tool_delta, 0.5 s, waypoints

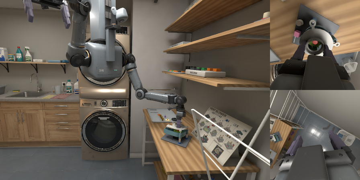R -280 -130 488, 30 90 -31, -72 0 -69, 94. L 376 491 1076, -1 100 1, -35 1 -94, 62. Base. Camera 1515, 1 19 98, 100 -3 0

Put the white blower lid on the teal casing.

R500500500 L500500504499501500490 B500500500
